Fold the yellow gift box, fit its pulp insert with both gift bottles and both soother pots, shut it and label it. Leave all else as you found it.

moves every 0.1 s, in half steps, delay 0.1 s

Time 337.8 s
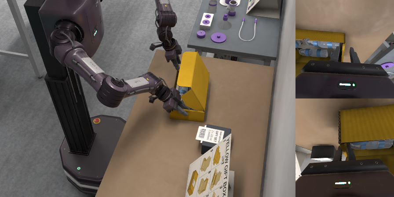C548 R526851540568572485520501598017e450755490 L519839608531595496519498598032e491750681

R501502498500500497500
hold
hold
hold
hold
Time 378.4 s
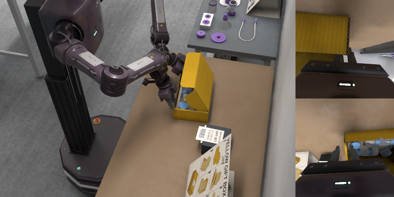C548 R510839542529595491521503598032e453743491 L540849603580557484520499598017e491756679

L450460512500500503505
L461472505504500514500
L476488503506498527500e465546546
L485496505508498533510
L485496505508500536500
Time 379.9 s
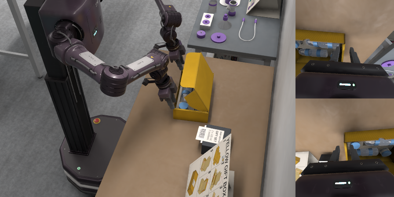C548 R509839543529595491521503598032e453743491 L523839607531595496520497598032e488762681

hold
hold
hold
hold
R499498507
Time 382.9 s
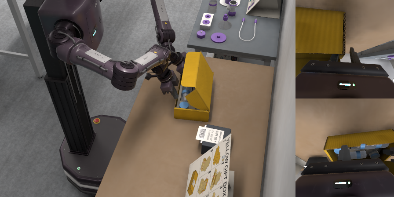C548 R514845560535593493521499598000e462749503 L545853606574566492515495599033e488762681

hold
L503506508
L502506504
L500504503
L500502500
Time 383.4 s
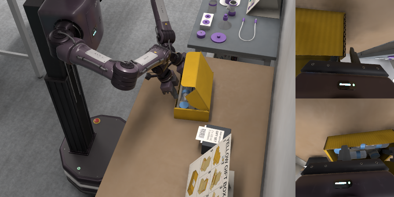C548 R514845560535593493521499598000e462749503 L545853606574566492515495599032e488763681

L498502496
L497502495
L497500495
L498498496
L498498496
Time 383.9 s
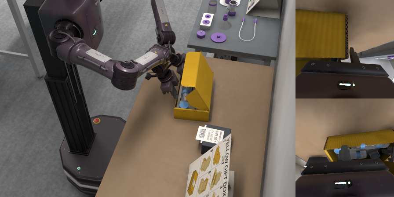C548 R514845560535593493521500598000e462749503 L545854606574566493514494599032e488764680

L497498495
hold
L498498496
L500498494
L497496495
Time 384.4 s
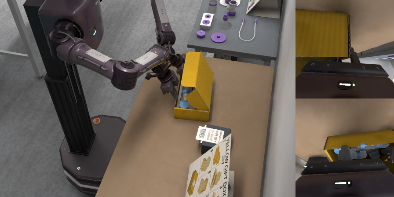C548 R514845560535593493521500598000e462749503 L545853605574567493514494599032e488764679

R494508495 L489486498502500504500
R494502495e503494503 L473472503502500510500
R494496495 L448454508500502516500e485498535
R494488492 L431444509500504524500e482500535
R492472482 L434454509504504535500e489510512
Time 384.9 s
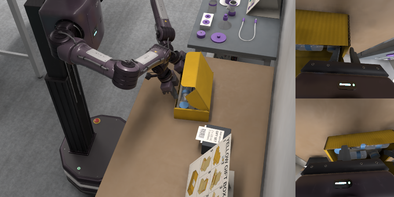C548 R513845560534594493521500598000e463747503 L539848605569572493516494599032e486764684

R488464468500500500516 L444470509506502545500e503508487
R488474453500500503500 L452480506508502552500e515498471
R488486444499500504532 L459484504508500549500e523482464
R488496441498500506500 L475490502505498531500e519482472
R489498445498502506500 L490496502504500511500
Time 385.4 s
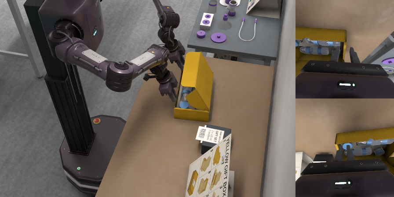C548 R511839550532594492521501598019e457743495 L524839607536593495520498598032e487764683

R492498467
R495498490
hold
hold
hold
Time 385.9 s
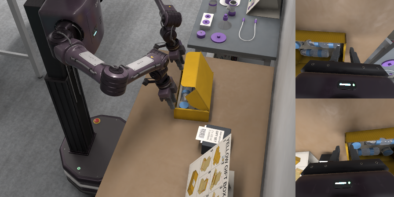C548 R510839542530595491522502598032e453742491 L523839607531595496520497598032e488762681

hold
hold
R496498499
hold
L497498500
hold
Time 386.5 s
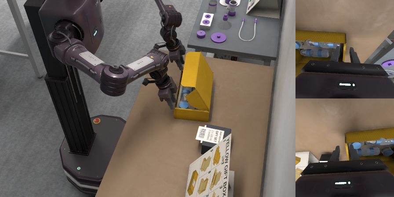C548 R510839542530595491522503598032e453742491 L523839607531595496520497598032e488762681

hold
L497500500500500500468
hold
hold
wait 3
L493498486498498499500e506496487
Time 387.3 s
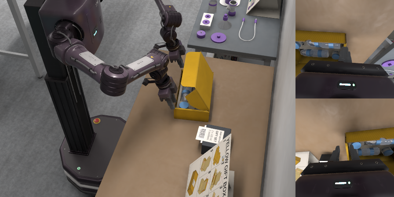C548 R510839542530595491522503598032e453742491 L523839607531595496520497598000e488763681

L485498460495496496500e515488471
R507504498496500489500 L479502442494496495500e517496456
R524510494491500471500 L482512436e515510447
R538514493489498458500 L488520447e511514451
R543514493487498454500e493536496 L492526464
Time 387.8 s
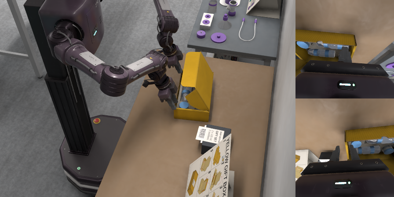C548 R512840542539591488522504597032e453743491 L520840596533594494518500598000e491762673

R542516492489500458500e491540495 L493526481
R542522492492500469500 L495520493
R542526492494500479500 L499514502
R541528493496500486500 L500516503
R539528492498500487500 L500518503
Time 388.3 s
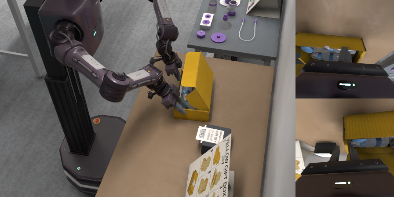C548 R524846539566573481523505597032e453751492 L519845591534594494518500598000e492765667

R540530490499500489500e510522516
R533522489499500492500e503520508
R515510489e499510502
R501500490
R498498487
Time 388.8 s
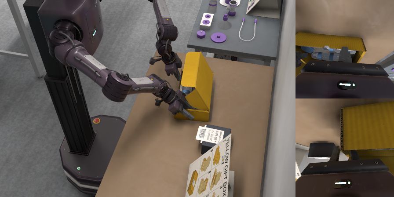C548 R533852537571567479524505597032e455755495 L519845591534594494518500598000e492765667

R498496485498500499500
R496496480
R497498482
R499498486
R501500487
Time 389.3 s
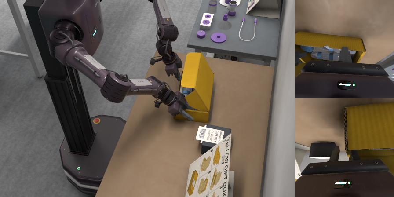C548 R532852535572567481523504597033e454754493 L520845590534594493518501598000e492765667

R501502487
R501506487
R501510487
hold
hold
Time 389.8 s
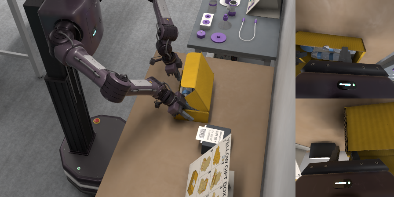C548 R532852535572566481523503597033e454754493 L520845590535594493518501598000e492765667

hold
R498506490 L496518507
R499506492
R500506494 L498518506
hold
R500504497 L496518505
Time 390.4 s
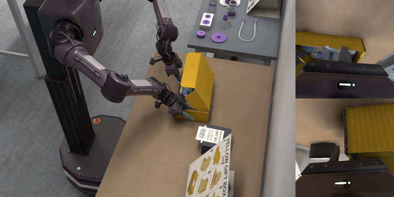C548 R532853535572566480523504597033e454754494 L520845590535594493518501598000e492765667

R498502499
R500502500 L496518502
hold
R500500503
hold
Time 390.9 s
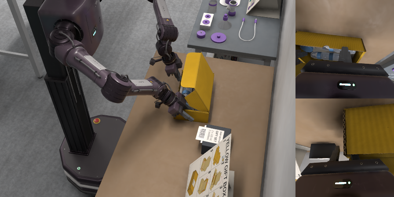C548 R532853535572566479524505597032e454755494 L520845590535594494518500598000e492765666

R500498503
R500498503
hold
R497498503
R488488505502502504500 L496512502
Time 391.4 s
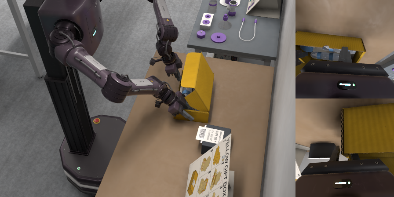C548 R532853536572566479524505597032e454755494 L520845590535594494518500598000e492765666

R475476507502502507500e492490488 L496506502
R451460513504502514500e481488476 L496500502
R430446519506500521500e471492469 L496490505
R428452519511498533500e477492477 L500474518499502502500
R436466518513498546500e498488496 L505462534500504500516
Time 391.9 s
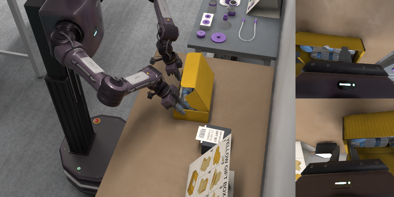C548 R521844539562577482523504597032e450753489 L519844590533594494518500598000e492765667

R449476516512498550500e513484509 L510470549502504501500
R457482516512500550500 L514486557503500503532
R474490509508500533500 L515494561505498504500
L512498556505500504500
L504498532
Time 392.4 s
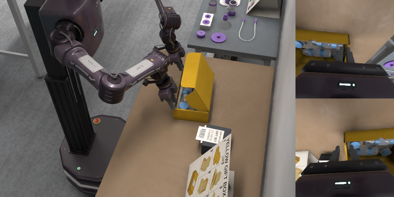C548 R510839543530595491521502598032e451750489 L523839605531595496519498598016e490761678

L498498509
hold
R497500500
L499500502
hold
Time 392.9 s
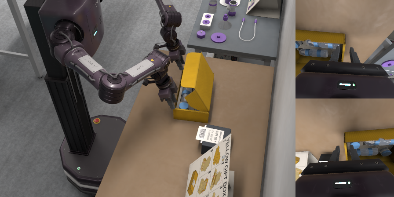C548 R510839542530595491521502598032e451750489 L524839607531595496520497598032e489760681

hold
hold
R498500499500500500540
R498500499500500500540
R497498500500500500540
R499498502500500500540
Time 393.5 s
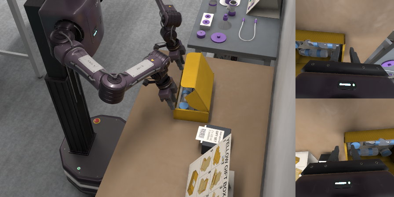C548 R510839542530595491521502598045e451750489 L524839607531595496520497598032e489760681

R499498502500500500540
R497498500500500500528
hold
hold
R500500503500500497500
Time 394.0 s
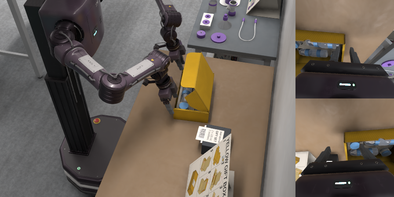C548 R510839542530595491521502598094e451750489 L524839607531595496520497598032e489760681

R509504508499500492500
R515506513501500487500
R518506516500498484500
R520506517502498483500
R520508517502500483500
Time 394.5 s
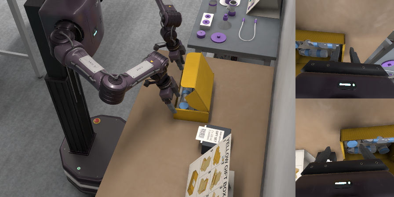C548 R514840545539592492520500598094e451751490 L524839607531595496520497598032e489760681

R519508514500500484500
R517518507
R513530501
R513536498501498498500
R513534498e505512510
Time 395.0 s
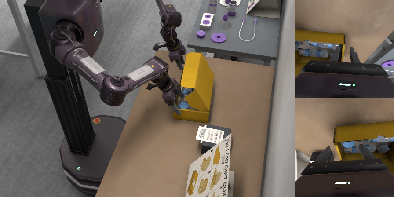C548 R519846547547588492520498598094e452755491 L524839607531595496520497598032e489760681

R508530497e508508512
R508526497
R508524499
R508520499
R503512503
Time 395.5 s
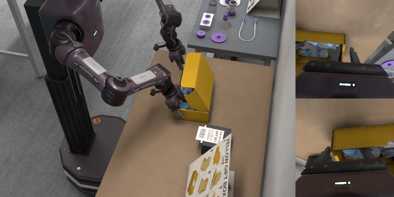C548 R522854547547588493519498598094e453758493 L524839607531595496520497598032e489760681

R499502507
R501498508
R499498507
R499498504
hold
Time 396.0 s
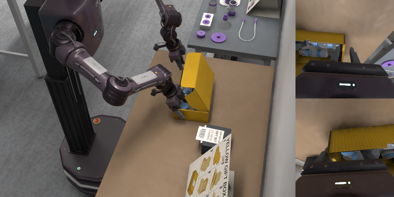C548 R523856548547588493519497598094e454760495 L524839607531595496520497598032e489760681

hold
hold
R497498497
R497498495
hold
hold
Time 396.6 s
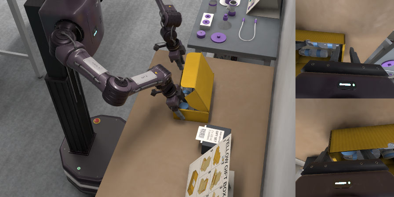C548 R523856548547588493519497598094e453760495 L524839607531595496520497598032e489760681

R499498504
R499498507
hold
hold
hold
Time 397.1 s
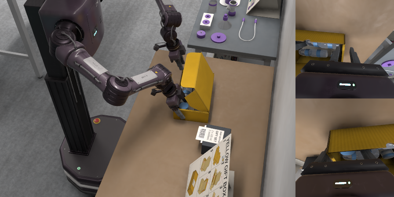C548 R523855549547588493519497598094e454760495 L524839607531595496520497598032e489760681

R497500497
R497500495
hold
hold
R497498503
R499498504
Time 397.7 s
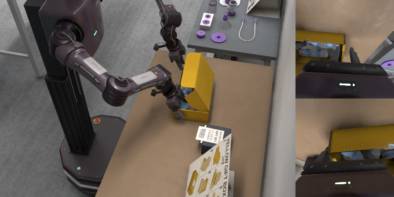C548 R523856548547588493519497598094e453760495 L524839607531595496520497598032e489760681

R499498504
hold
hold
R497498497
R497498495
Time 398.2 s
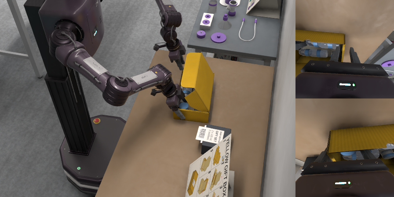C548 R523856548547588493519497598094e454760495 L524839607531595496520497598032e489760681

hold
hold
R499498504
R500498506
hold
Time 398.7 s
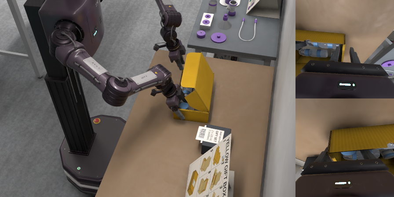C548 R523855548547588493519497598094e453760495 L524839607531595496520497598032e489760681

hold
hold
R497498497
R495498496
hold
hold
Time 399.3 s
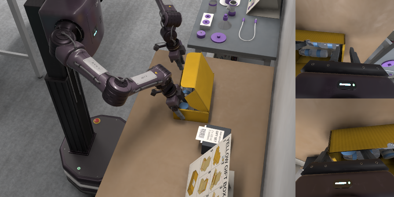C548 R523855548547588493519497598094e453760495 L524839607531595496520497598032e489760681

R500500503
R499500504
R499498504
hold
hold
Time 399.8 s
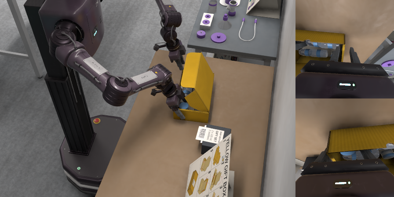C548 R523856549547588493519497598094e454760495 L524839607531595496520497598032e489760681

R497498497
R497498495
hold
hold
R497498503
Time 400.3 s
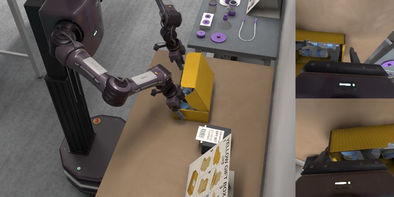C548 R523855548547588493519497598094e453760495 L524839607531595496520497598032e489760681

R498498506e509496511
R499500504
hold
hold
hold
